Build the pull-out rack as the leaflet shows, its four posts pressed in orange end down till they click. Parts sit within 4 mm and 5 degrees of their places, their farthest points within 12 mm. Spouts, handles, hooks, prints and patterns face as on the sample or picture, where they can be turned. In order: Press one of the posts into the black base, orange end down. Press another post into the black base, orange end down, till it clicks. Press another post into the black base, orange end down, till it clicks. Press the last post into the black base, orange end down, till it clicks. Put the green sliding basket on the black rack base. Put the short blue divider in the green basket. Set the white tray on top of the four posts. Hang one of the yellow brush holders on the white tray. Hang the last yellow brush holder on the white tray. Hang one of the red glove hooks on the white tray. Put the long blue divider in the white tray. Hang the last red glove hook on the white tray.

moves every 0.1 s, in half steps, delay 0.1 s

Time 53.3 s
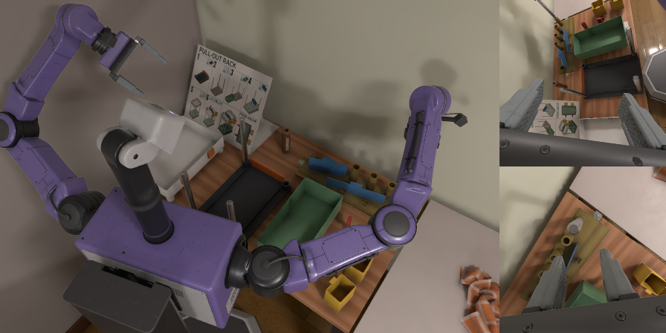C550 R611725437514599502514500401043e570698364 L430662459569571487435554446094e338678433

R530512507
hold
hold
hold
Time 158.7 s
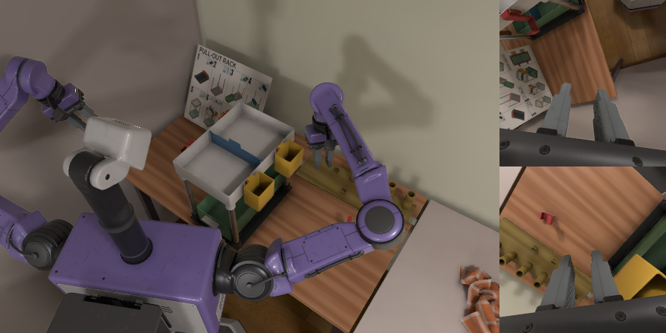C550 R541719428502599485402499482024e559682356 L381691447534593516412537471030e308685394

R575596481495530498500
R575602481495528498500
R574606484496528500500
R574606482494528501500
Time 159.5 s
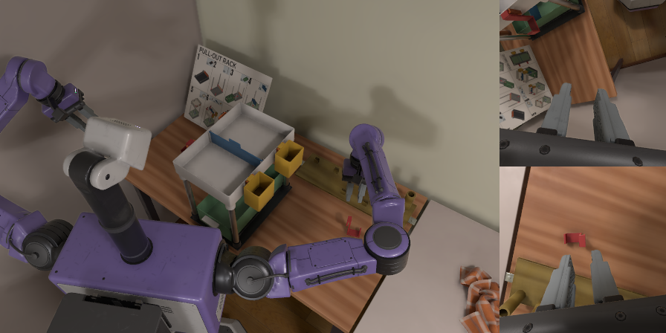C550 R568757422494597477402499520024e564697351 L381691447534593516412537471030e308685394

R557580488497520499500
R540556492497514499500
R522534496499508498500
hold
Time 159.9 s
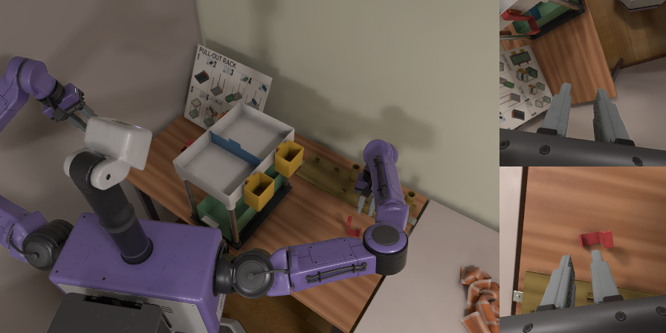C550 R578770419491596475405499531024e564701352 L382691447534593516412537471030e308685394

hold
hold
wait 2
R500506500
R499514498
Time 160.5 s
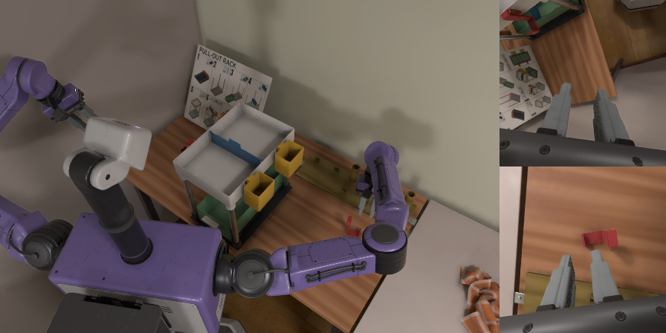C550 R578771419492597475405500532024e564701353 L381691447534593516412537471030e308685394

R496528497
R495542494
R495558489
R494572483
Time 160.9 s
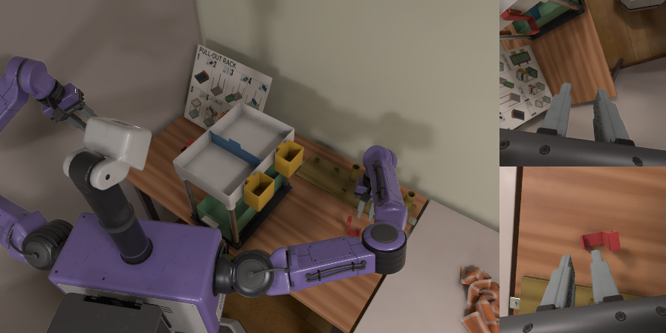C550 R578776419492597475405500532024e564701353 L381691447534593516412537471030e308685394

R493576481
R493572481
R496554487
R497536490
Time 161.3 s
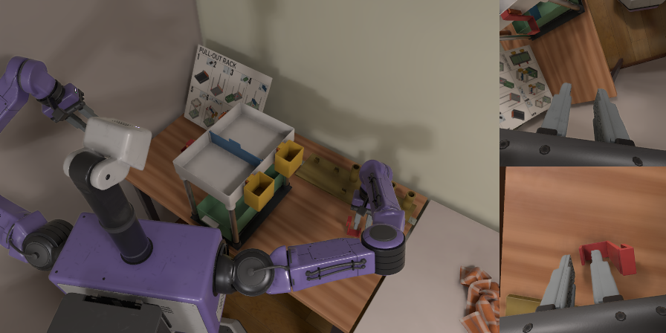C550 R577788416492596475405500532024e564704354 L382691447534593516412537471030e308685394

R498518496
hold
hold
hold
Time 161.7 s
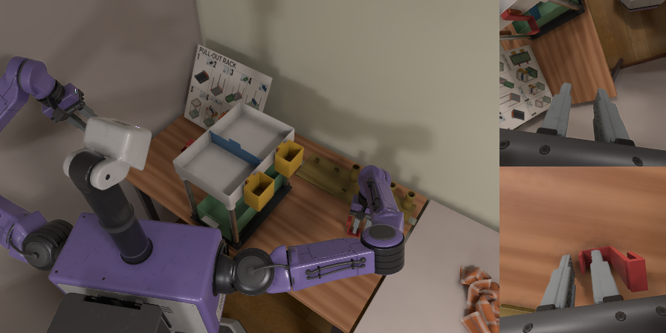C550 R577793415492597475405500532024e564704354 L381691447534593516412537471030e308685394

R500500500500500500476
hold
hold
hold
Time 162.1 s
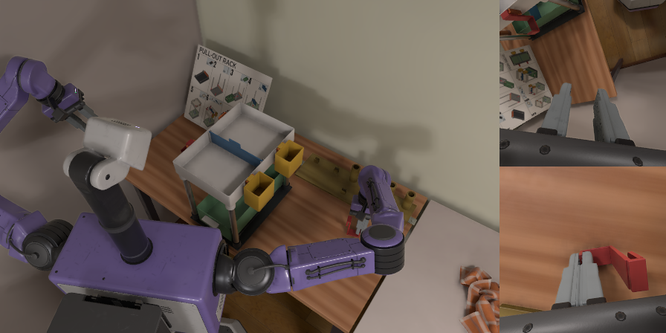C550 R577793415492597475405500532003e564704354 L381691447534593516412537471030e308685394

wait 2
R500496500
R500488500
R500474500
R500458500
R500446500
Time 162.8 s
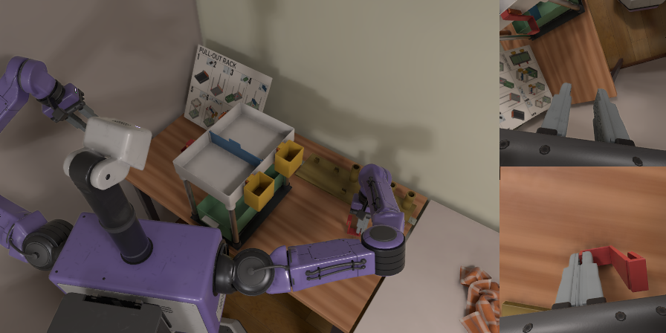C550 R577790415492597475405500532003e564704353 L382691447534593516412537471030e308685394

R499442498
R499450498
R500462500500500500500
R500478500
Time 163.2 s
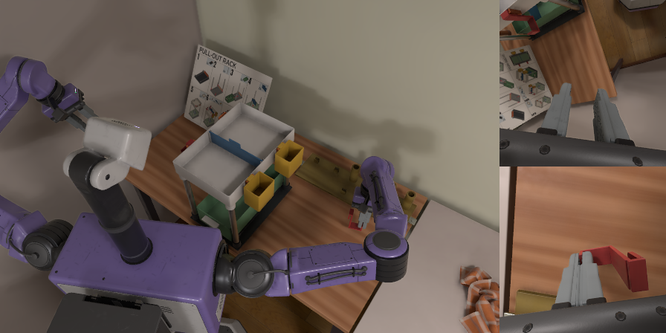C550 R577781415492597476405500532003e565704350 L381691447534593516412537471030e308685394

hold
hold
hold
R495488507500496500500
R487474515500488500500
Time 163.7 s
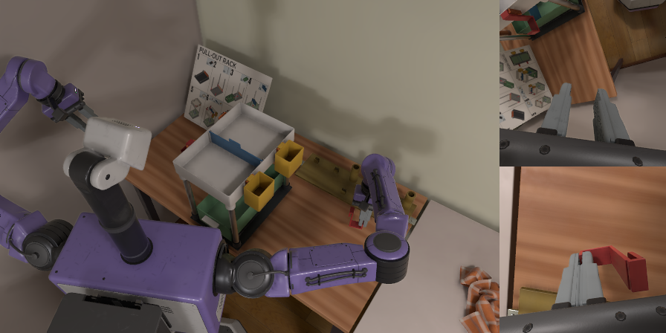C550 R577779415492597476405500532003e565703349 L381691447534593516412537471030e308685394

R474448533500476500500
R463428547500466500500e495478531
R454410557500458500500
R450404562500454500500
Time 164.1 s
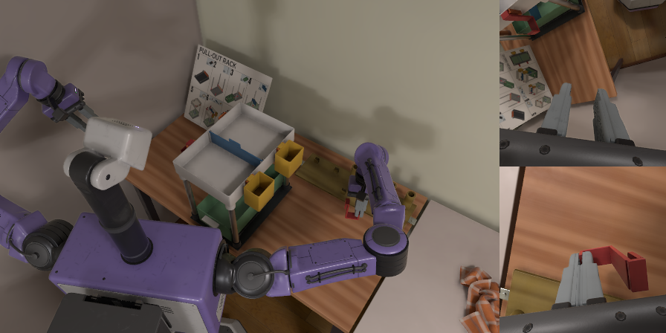C550 R572770421496597475402500518003e564701352 L382690447534593516412537471030e308685394

R448400563500452500500
R448400563498452501500
R449400565498454501500
R449400565500454500500
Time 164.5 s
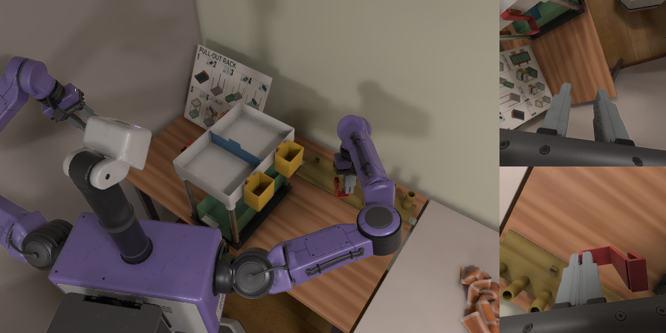C550 R563752431503597474401500489003e562694360 L381691447534593516412537471030e308684394

R449400565501454502500
R449400565501452502500e463456556
R449400565500452500500e457458558
R449402565500452500500
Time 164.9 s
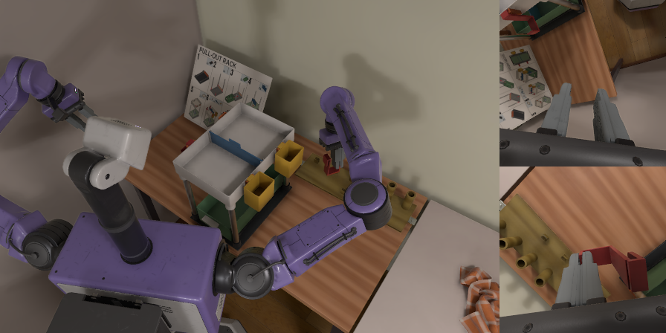C550 R554735443509597476408499462003e556684371 L381691447534593516412537471030e308684394

R449402565500452500500
R446404564500452500500
R441412562502452499500
R437424557502454499500
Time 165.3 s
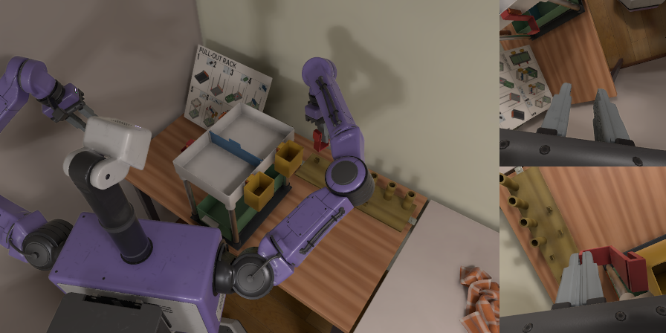C550 R545718454516597479423499437003e547677381 L381691447534593516412537471030e308684394

R429440554500454500500e443482547
R420454550500454500500e443484543
R411470545500452500500e447486537
R403480542500452500500
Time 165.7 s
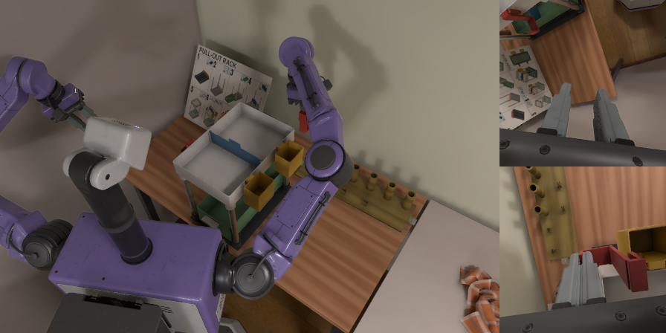C550 R533708463521597485443499418003e536672390 L381691447534593516412537471030e308685394

R399488540500452500500
R397494539501452502500
R397496539501452502500
R397496539501452502500e448510536
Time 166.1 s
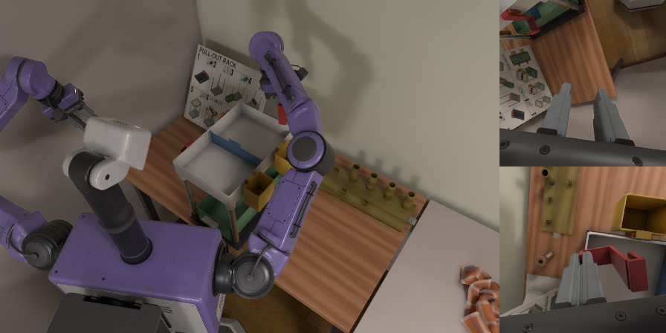C550 R515706470524597491470499405003e527670396 L381691447534593516412537471030e308685394

R394494538502454499500e443512539
R394494538502454499500e438516537
R394494538502454499500
R394496538501452502500
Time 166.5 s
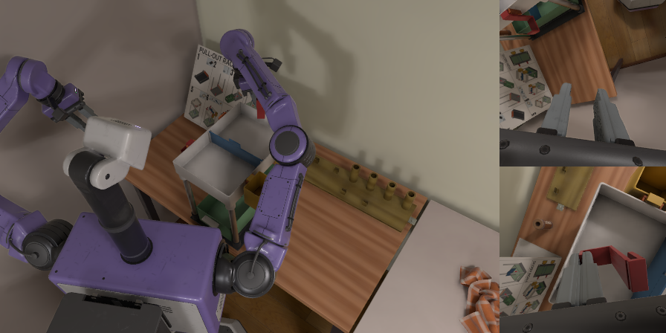C550 R497705477526597499497499400003e517672403 L381691447534593516412537471030e308684394

R394496538501452502500
R394496538501452502500
R398500536500452500500
R404502535502452499500
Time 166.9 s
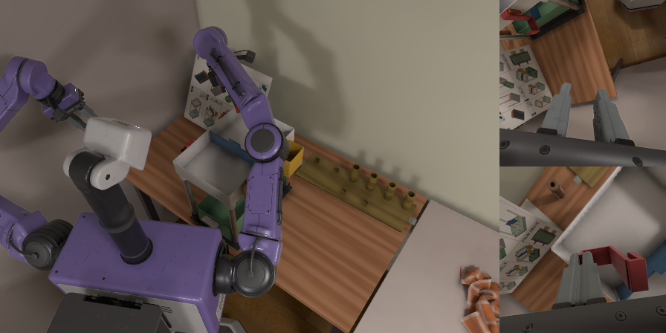C550 R478704484524597506526499403003e502675408 L381691447534593516412537471030e308685394

R415512530502452499500
R428518526502452499500
R442530519500454500500e479526508
R454538515501454502500e505526511
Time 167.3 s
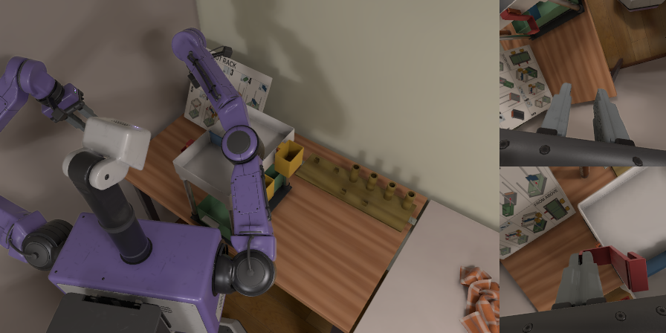C550 R463706489522597513553499415003e488678410 L381691447534593516412537471030e308685394

R467546509501456502500
R476550505501458502500
R487550500500466500500
R494548496500476500500
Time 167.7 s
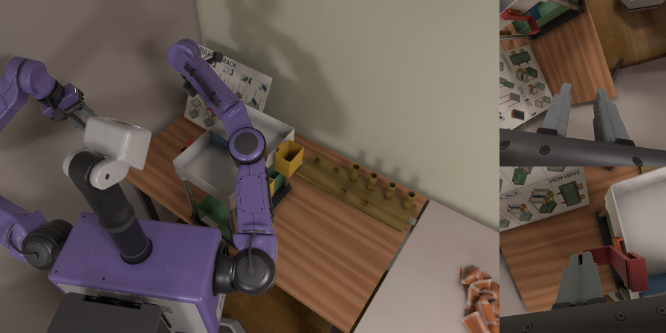C550 R457714490518597518573499432003e491682412 L381691447534593516412537471030e308685394

R504544494500488500500
R507540492
R510530493
R506520495
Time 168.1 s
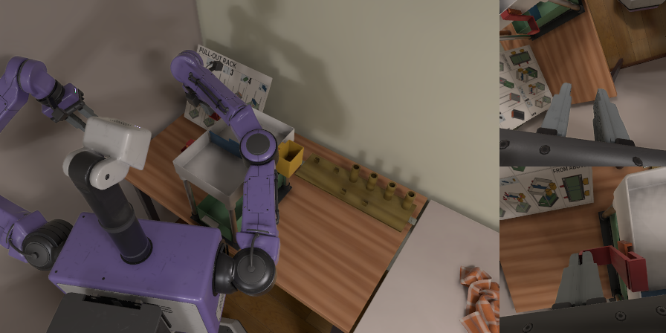C550 R458722489516597520578499438003e498685413 L381691447534593516412537471030e308685394

R505508496
R501504497
hold
hold
R502500499502498499500
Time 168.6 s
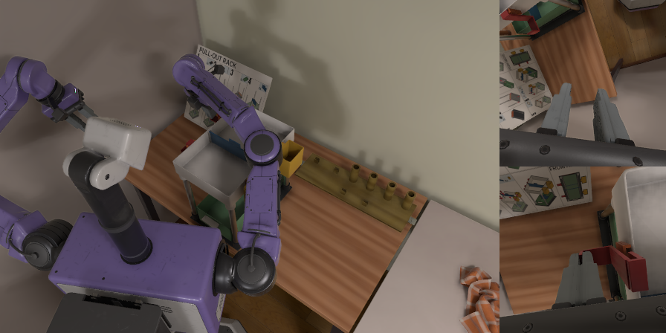C550 R458724489516597520578499438003e500686413 L381691447534593516412537471030e308685394

R505504496
R505508496e517510498
R505512496500498500500
R501518497
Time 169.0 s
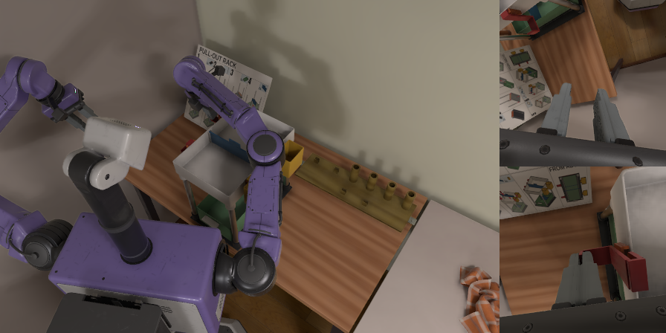C550 R459725488516596521579500438003e502686413 L381691447534593516412537471030e308685394

R502522499
R500526500
R499530498
R499530498
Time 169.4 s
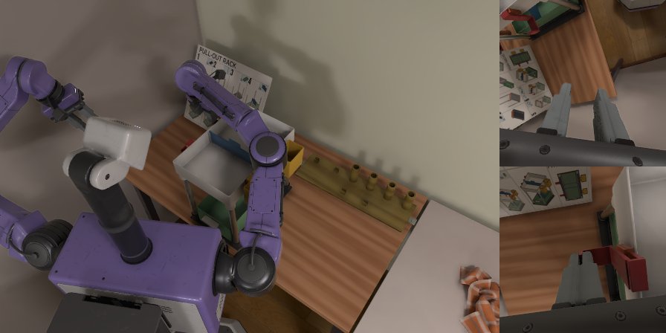C550 R459728488516597520579500439003e503688413 L381691447534593516412537471030e308685394

R500526500
R500516500
hold
hold
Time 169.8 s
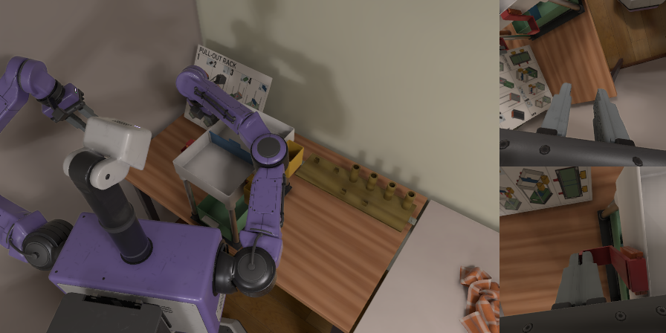C550 R459733488516597520579500439003e504690413 L381691447534593516412537471030e308685394

hold
R500500500500500500521
hold
hold
hold
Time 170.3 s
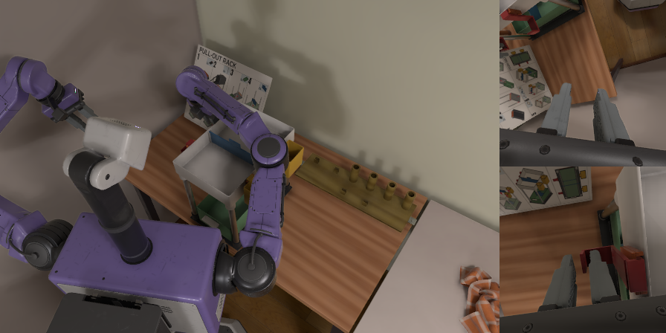C550 R459733488516597520579499439024e504690413 L381691447534593516412537471030e308685394

R499492498
R498482496
R494460492
R489436486e490474494
R486416480e485464492
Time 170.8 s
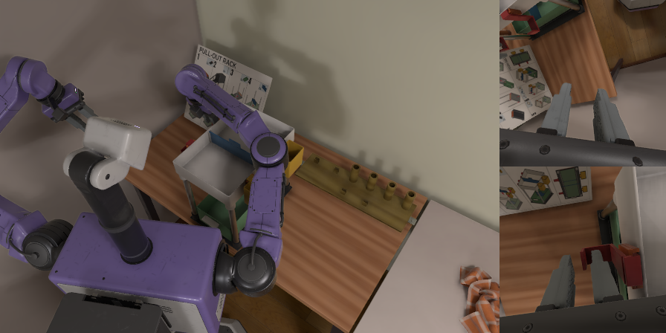C550 R458730488516597520579499439024e504689413 L381691447534593516412537471030e308685394

R486404480e478460491
R488408484
R489414487
R494426492
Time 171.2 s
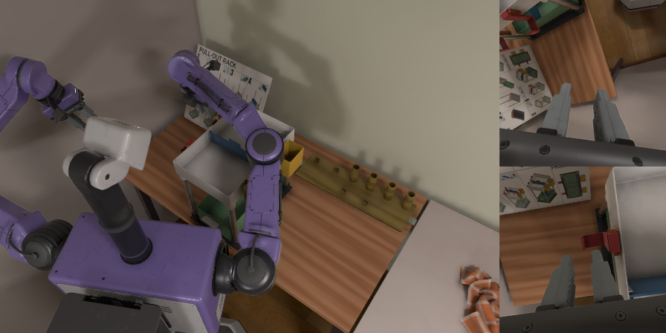C550 R456715484516596521579500439024e500682411 L381691447534593516412537471030e308685394

R497438495
R499454498
R500468500
R500482500
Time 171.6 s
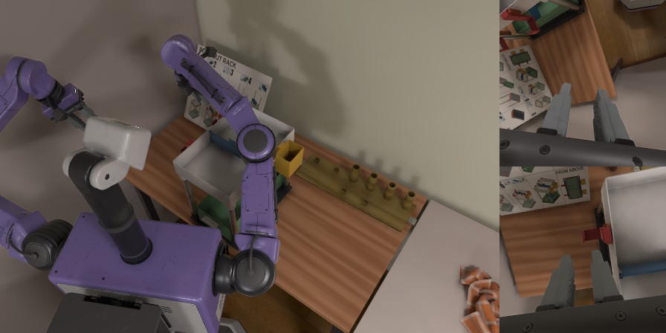C550 R455703483516597520579499439024e496676409 L381691447534593516412537471030e308685394

R500492500
hold
hold
hold
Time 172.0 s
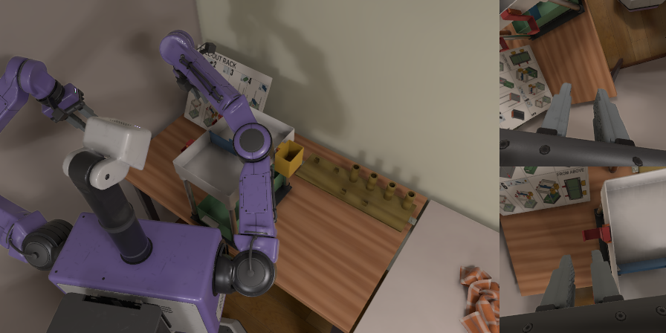C550 R455701483516597520579499439024e494675409 L381691447534593516412537471030e308685394

hold
hold
hold
hold
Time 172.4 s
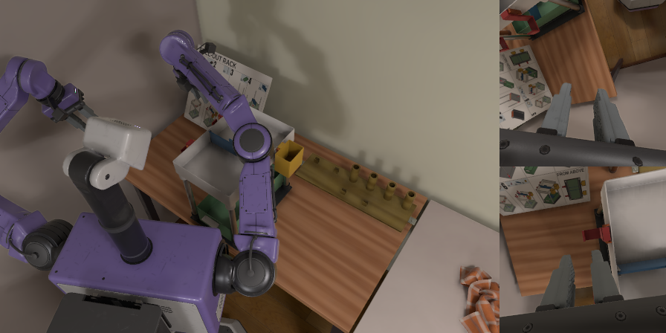C550 R455701483516596520579499439024e494675409 L381691447534593516412537471030e308685394

hold
hold
hold
hold
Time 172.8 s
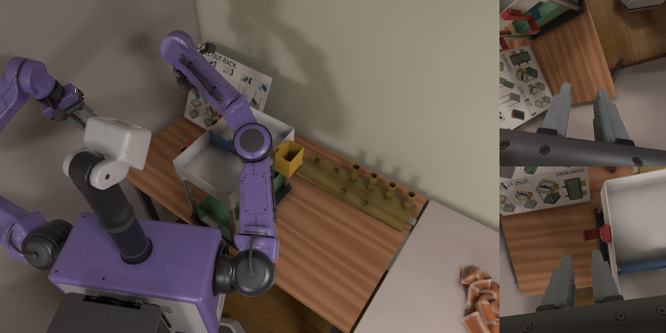C550 R455701483516596520579499439024e494675409 L381691447534593516412537471030e308685394

done
